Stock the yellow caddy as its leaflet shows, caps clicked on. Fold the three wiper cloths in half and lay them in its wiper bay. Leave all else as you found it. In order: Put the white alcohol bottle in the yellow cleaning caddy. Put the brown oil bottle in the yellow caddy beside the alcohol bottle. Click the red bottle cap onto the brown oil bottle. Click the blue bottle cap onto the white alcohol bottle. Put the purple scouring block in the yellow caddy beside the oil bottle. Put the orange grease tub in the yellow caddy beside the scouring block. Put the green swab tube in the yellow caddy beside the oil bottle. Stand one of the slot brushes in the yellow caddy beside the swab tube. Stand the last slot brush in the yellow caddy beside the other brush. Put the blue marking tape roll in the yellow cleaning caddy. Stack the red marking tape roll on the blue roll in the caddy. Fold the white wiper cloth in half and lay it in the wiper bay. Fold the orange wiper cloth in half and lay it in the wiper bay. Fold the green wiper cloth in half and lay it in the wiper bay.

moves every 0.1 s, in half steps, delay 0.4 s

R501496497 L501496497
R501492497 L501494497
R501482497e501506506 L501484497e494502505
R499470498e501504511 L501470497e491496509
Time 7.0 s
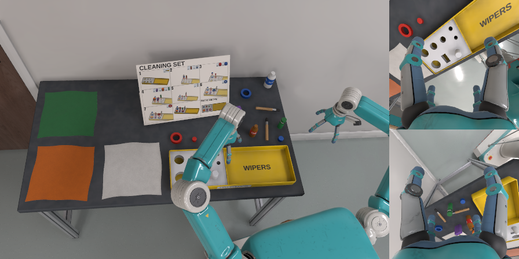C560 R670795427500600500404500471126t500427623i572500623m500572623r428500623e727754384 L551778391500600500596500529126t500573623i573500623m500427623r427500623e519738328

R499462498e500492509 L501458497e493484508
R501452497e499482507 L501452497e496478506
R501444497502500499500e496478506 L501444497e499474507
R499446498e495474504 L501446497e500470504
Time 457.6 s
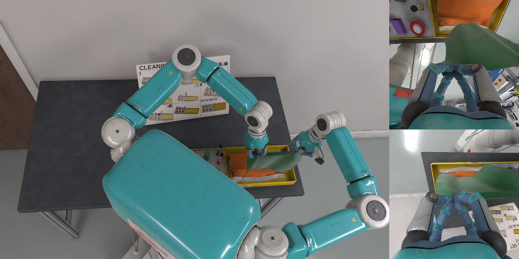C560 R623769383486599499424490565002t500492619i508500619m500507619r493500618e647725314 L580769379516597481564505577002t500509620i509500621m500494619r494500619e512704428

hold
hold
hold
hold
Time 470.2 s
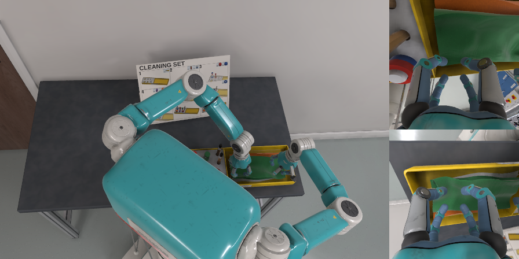C560 R620820387486599499425490566040t500473623i527500623m500527623r474500623e641750318 L577820384515598488565500576040t500526623i526500623m500473624r473500623e517733427

R496448529t500497500i504500500m500504500r496500500e493468528 L496448529509500500500t500503500i503500500m500496500r496500500e492456506
R496448529e492468529 L498448528509500500500
R498450528t500497500 L497450526507500501500t500502500i503500500
R497458521 L497460521505500502500
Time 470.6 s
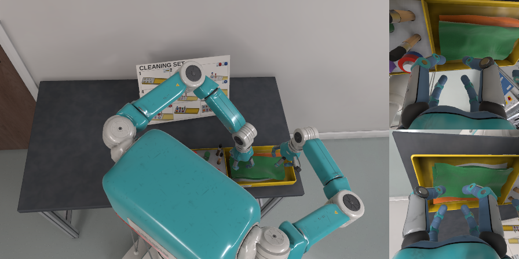C560 R620808392486599499424490564046t500470623i530500623m500530623r470500623e641745323 L576808389514599493563496577046t500530623i530500623m500470624r470500624e515724429

R496470515i501500500m500501500r499500500 L496472515505500502500t500501500
R497484508 L497484508
hold
L499496498
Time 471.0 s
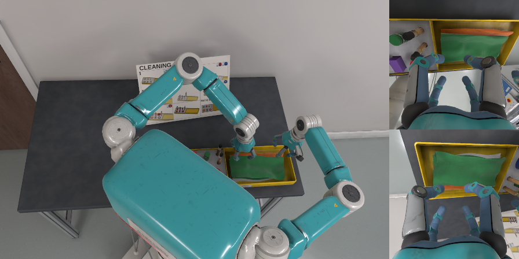C560 R620797399486599499424490565053t500467623i533500623m500533623r467500623e639739329 L576797395514599499564491577053t500533623i533500623m500467624r467500624e513715430

hold
hold
L499498498
hold
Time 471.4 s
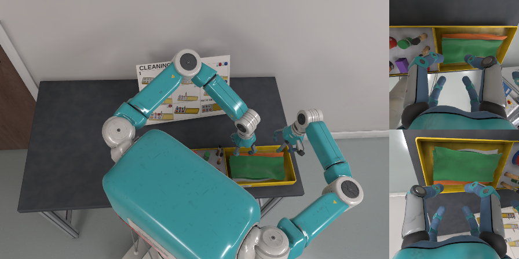C560 R619794401486599499424490565055t500465623i534500623m500534623r466500623e638737331 L575794398513599501564490577054t500534623i534500623m500466624r466500624e512712431

R501498497
hold
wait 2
R497492495t500499500i502500500m500502500r498500500 L495492498t500502500i502500500m500498500r498500500
R498484492t500496500i505500500m500505500r496500500 L492486497t500504500i503500500m500496500r496500500
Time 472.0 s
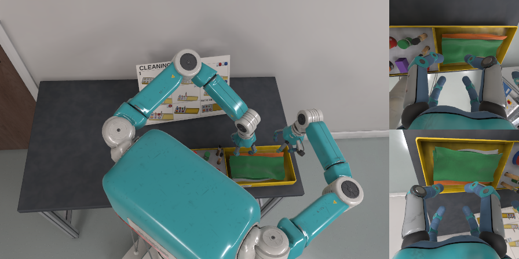C560 R619794401486599499424490565055t500465623i534500623m500534623r466500623e638737331 L576794397513599501564490577054t500534623i534500623m500466624r466500624e512712431

R499476489t500496500r496500500 L488478497t500505500i504500500m500495500r495500500
R500472487t500496500r496500500 L485472496t500503500
R499472485t500495500i505500500m500505500r495500500 L484470499t500505500i506500500m500494500r494500500
R501472484 L484470499t500503500i504500500m500496500r496500500
R502470486t500494500i506500500m500506500r494500500 L483472497t500506500i507500500m500494500r494500500
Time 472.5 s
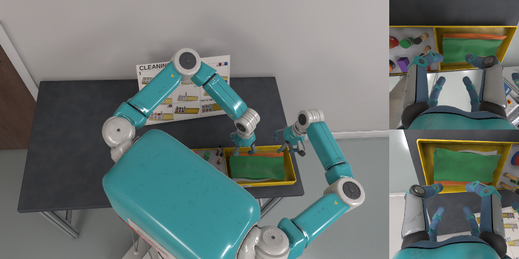C560 R619792400486599499424490564060t500463623i537500623m500537623r464500623e638737330 L575792397514599501564490576059t500537623i536500623m500464624r464500624e511711431

R502470486t500497500i504500500m500504500r496500500 L483472497t500503500i504500500m500497500r497500500
R499472485t500494500i506500500m500506500r493500500 L483470497t500507500i507500500m500493500r493500500
R500470487t500497500i504500500m500504500r496500500 L483470497t500504500i504500500m500496500r496500500
R500470487t500493500i507500500m500507500r493500500 L483472497t500507500i507500500m500493500r493500500
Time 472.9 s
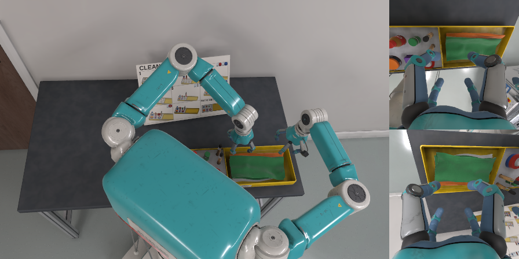C560 R620786397486599499424490564070t500458623i541500623m500541623r459500623e640734327 L571786397514599501564490577069t500541623i541500623m500459624r459500624e508707432

R499472485t500497500i504500500m500504500r496500500 L484472499t500504500i504500500m500496500r496500500
R499472485t500493500i507500500m500507500r493500500 L483470497t500507500i507500500m500493500r493500500
R502470486t500497500i504500500m500504500r496500500 L483470497t500504500i504500500
R502470486t500493500i507500500m500507500r493500500 L483472497t500506500i507500500m500493500r493500500
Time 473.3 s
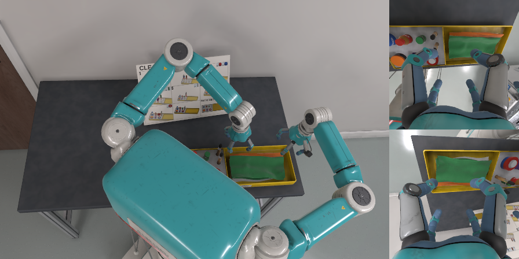C560 R620780395486599499424490565081t500453623i547500623m500547623r453500623e642731325 L568780397514599501564490577081t500548623i547500623m500453624r453500624e505703433

R500470487t500497500i503500500m500503500r497500500 L483472497t500503499i504500499m500496499r496500499
R499472485t500493500i507500500m500507500r493500500 L485470496t500506499i507500499m500493499r493500499
R499472485t500498500i503500500m500503500r497500500 L485470496t500503500i503500500m500497500r497500500
R502470486t500493500i508500500m500508500r492500500 L483472497t500507500i507500500m500493500r493500500
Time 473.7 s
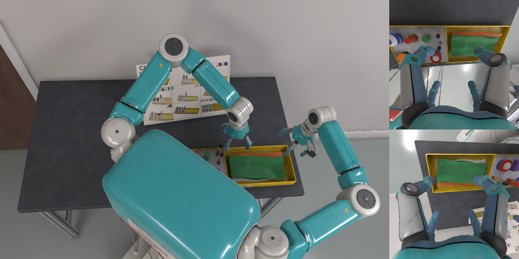C560 R621775392486599499424490565094t500446623i553500624m500553623r446500623e643728322 L564774397514599501564490577095t500554623i554500624m500446624r446500624e501699434

R502470486t500498500i503500500m500503500r497500500 L483472497t500501500i502500500m500498500r498500500
R499472485t500492500i508500500m500508500r493500500 L484470499t500507500i507500500m500493500r493500500
R499472485t500497500i503500499m500503499r497500499 L483470497t500502500i502500500m500498500r498500500
R500470487t500492500i507500500m500507500r492500500 L483472497t500508500i508500500m500492500r492500500e482480500
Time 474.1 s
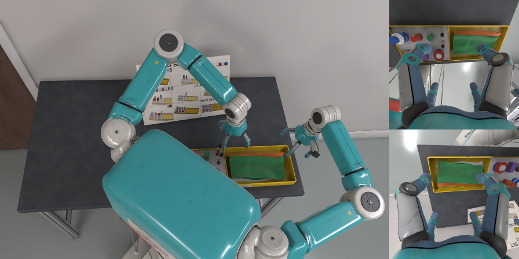C560 R621769389486599499424490564105t500441623i559500624m500559624r441500624e644726320 L561769396514599501564490577107t500560623i560500623m500440623r440500623e498696435

R500470487t500498500i503500500m500503500r497500500 L483472497t500502500i502500500m500498500r498500500e483478497
R501476488t500495500i506500500m500506500r494500500 L488476497t500506500i506500500m500494500r494500500
R500484491r497500500 L490482498
R499490494
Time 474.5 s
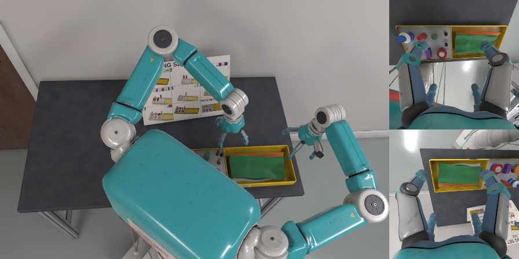C560 R621763386486599499424490565119t500434623i566500624m500566623r434500623e645723318 L557763396514599501564490577118t500566623i566500623m500434623r434500623e494692435

hold
hold
hold
hold
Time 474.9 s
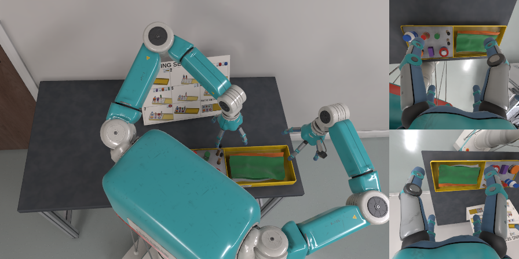C560 R621759384486599499424490565126t500428623i573500623m500573623r427500623e646721316 L555759396514599501564490577126t500572623i573500623m500427623r427500623e491689435

hold
hold
hold
hold
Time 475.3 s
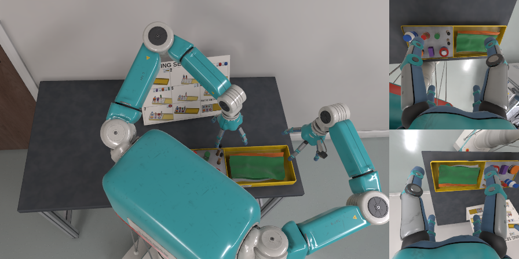C560 R621759384486599499424490564126t500427623i573500623m500573623r427500623e646720316 L555759396514599501564490577126t500573623i573500623m500427623r427500623e490689435

hold
hold
hold
hold
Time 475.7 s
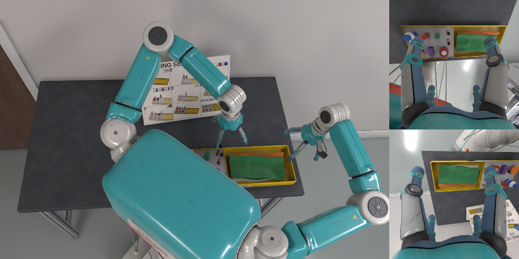C560 R621759384486599499424490564126t500427623i573500623m500573623r427500623e646720316 L555759396514599501564490577126t500573623i573500623m500427623r427500623e490689435

done
